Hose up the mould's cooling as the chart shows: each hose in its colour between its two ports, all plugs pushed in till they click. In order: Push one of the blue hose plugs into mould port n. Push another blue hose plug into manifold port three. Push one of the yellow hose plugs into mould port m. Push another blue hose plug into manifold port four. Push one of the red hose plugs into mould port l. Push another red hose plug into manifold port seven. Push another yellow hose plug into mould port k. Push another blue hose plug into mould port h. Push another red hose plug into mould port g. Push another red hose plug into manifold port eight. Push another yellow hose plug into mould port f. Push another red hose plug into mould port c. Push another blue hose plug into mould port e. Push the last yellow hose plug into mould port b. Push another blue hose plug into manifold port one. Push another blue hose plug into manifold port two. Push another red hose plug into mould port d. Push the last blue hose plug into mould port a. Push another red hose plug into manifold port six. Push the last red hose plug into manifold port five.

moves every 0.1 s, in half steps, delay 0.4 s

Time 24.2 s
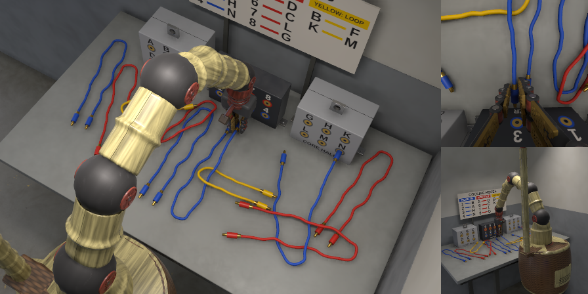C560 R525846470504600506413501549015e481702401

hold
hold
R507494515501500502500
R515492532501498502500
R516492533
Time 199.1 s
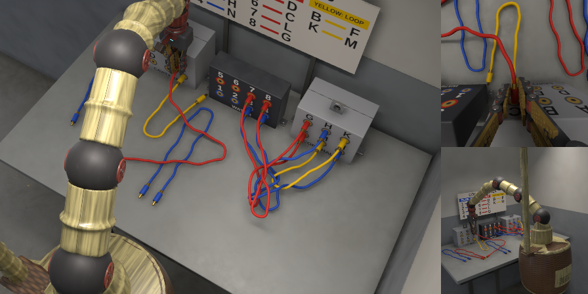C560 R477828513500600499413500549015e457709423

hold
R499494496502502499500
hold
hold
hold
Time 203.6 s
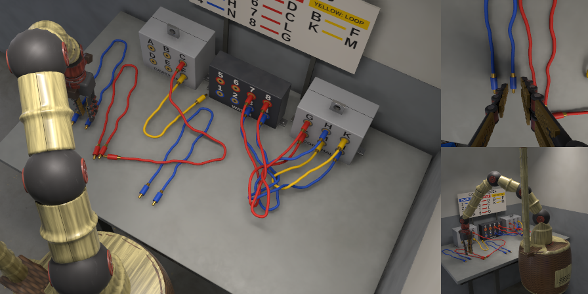C560 R406844481500600500597500476026e420697411

R500536503
R502528499
R500518497
R500510497
R500504497
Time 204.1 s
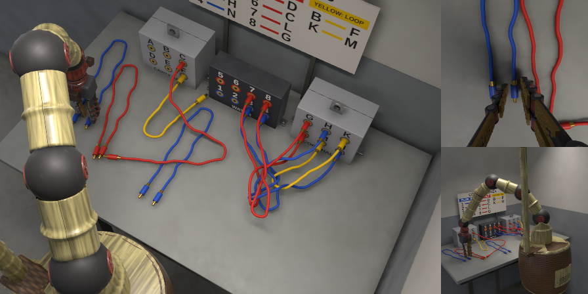C560 R406852484500600500597500474026e420703415

hold
hold
R500504497500500500490
R500504497500500500490
R500504497500500500490
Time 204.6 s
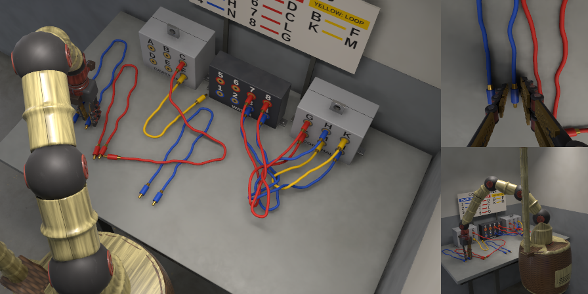C560 R406856484500600501597500474026e419706417

hold
hold
R503504498500500500479
hold
hold
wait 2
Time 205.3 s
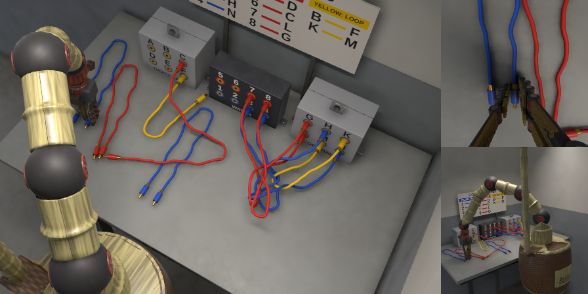C560 R405856484500600501597500474017e419706418

R502502496
hold
hold
hold
R502480496496500501500
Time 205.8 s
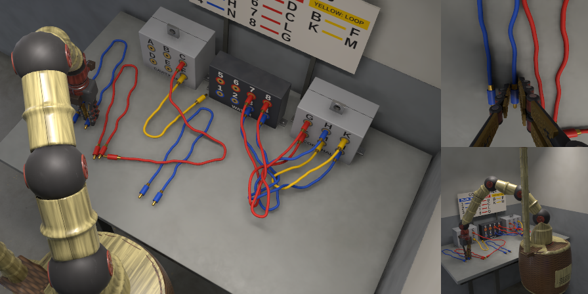C560 R406856484500600501597500474016e419706418

R502452496492500503500
R502414499488502504500
R503390498485508504500
R514384505484530505500
R526394510485552507500
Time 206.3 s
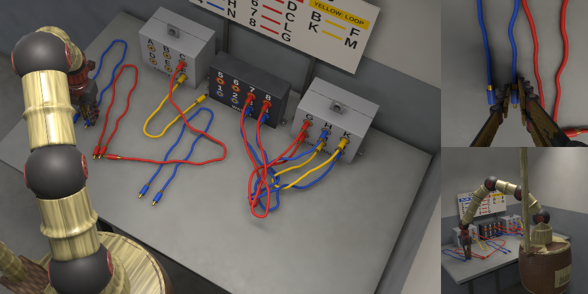C560 R406856484500600500597500474015e419706417

R539422515488572507500
R542446518491580505500
R545466518494584502500
R542476518498584501500
R544484517498584501500
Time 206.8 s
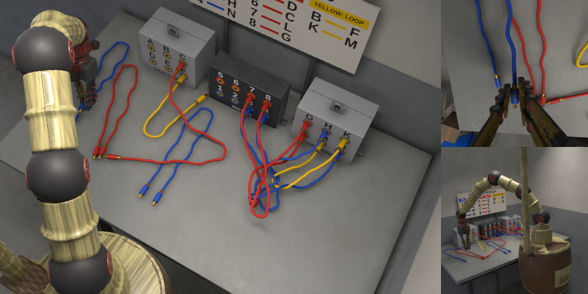C560 R408832485494599489590501456015e425696412

R544488517500584500500
R545492518500584500500
R543494520502584499500
R543496520502584499500
R545496518500584497500
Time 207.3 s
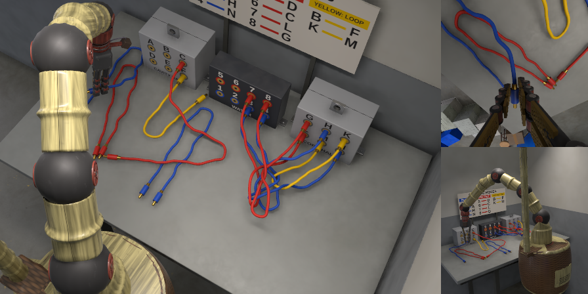C560 R419824490484598493539500408015e434692410

R546496517500584497500
R545496518500586500500
R545496518500586500500
R546498517499584498500
R545498518500584497500
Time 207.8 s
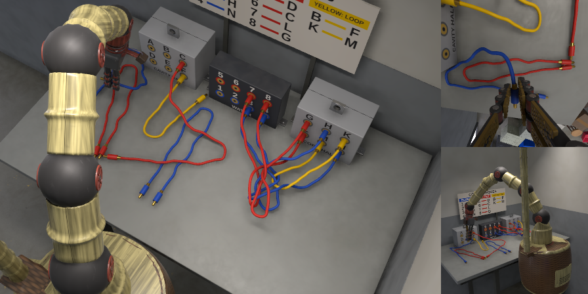C560 R430823496483598506467500406015e439690408

R545500518500584497500
R545502518499584498500
R548506519496584498500
R549514520496586498500
R547526521494584499500
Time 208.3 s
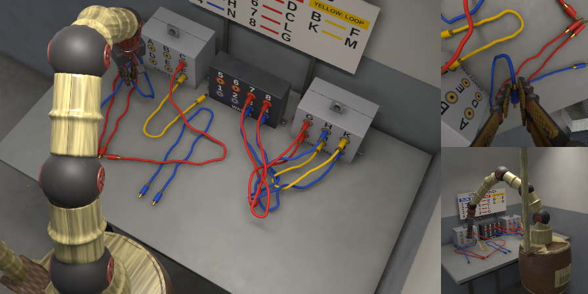C560 R442823501491598516412500452015e442690407

R542552521490572503500
R533574520485554504500
R525582519485530507500
R516572518488512507500
R512548516492502506500
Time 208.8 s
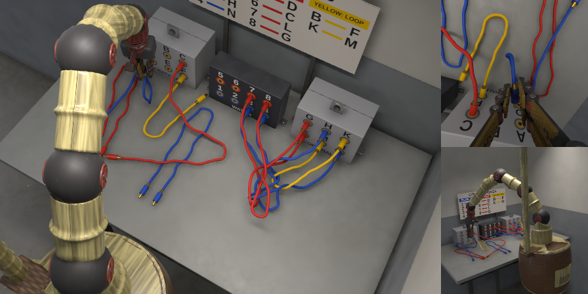C560 R453827507503599515403500523015e444695412

R511526514497500502500
R509506511500500500500
hold
hold
hold
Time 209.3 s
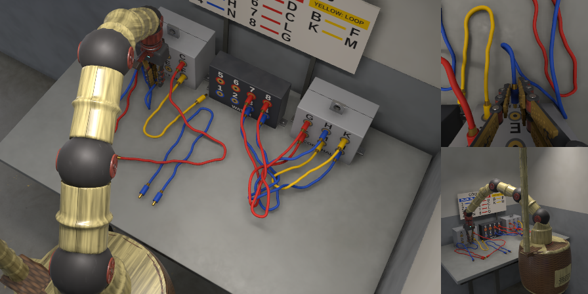C560 R459844512501600502412500548015e448714426

hold
R505496506
R508492514502502499500
R511492517
R507496512
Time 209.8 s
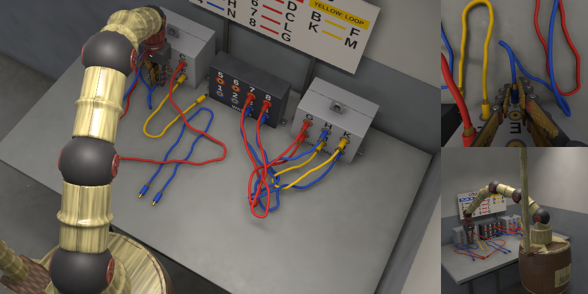C560 R460846514500600501412500547015e449716427

R506498508
R504496505
R505496503
R505496506
Re505512516
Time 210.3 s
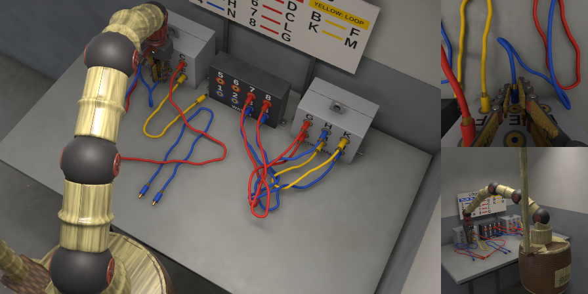C560 R462845517501600501412500548015e450718429

R502498503501500502500
hold
hold
R505498506
R508496514
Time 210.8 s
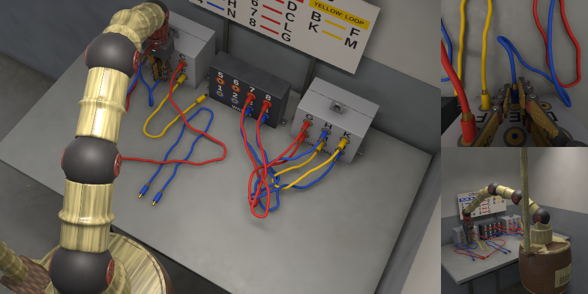C560 R463845518501600500412500548015e450719430

R513494523
R515492526
R515494526
R511494517
R505496506
